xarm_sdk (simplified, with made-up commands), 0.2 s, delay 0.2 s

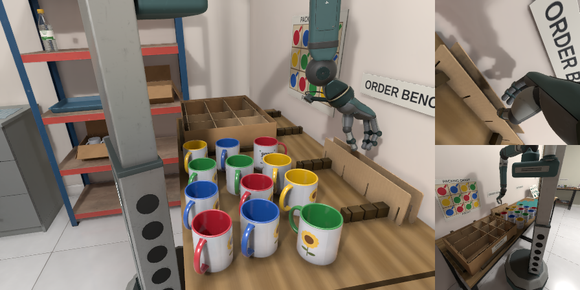R 455 -342 130, -9 -29 -95, 95 -32 0, 18, tips 15 30 124, 21 63 125, 4 64 125. Base. Camera -190 -738 442, 42 81 -41, 88 -47 -5
arm.set_servo_cartesian([455.4, -341.9, 130.0, 179.8, 17.6, 71.3])
arm.set_gripper_position(161)
arm.move_thumb(14.9, 30.4, 123.8)
arm.move_index(21.2, 63.5, 125.3)
arm.move_middle(4.3, 63.7, 124.8)
base.move(0.0, 0.0, 0.0)

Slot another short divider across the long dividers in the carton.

arm.set_servo_cartesian([452.7, -346.6, 129.9, 179.9, 17.8, 71.0])
arm.move_thumb(15.1, 30.4, 123.8)
base.move(0.1, 0.0, 0.0)
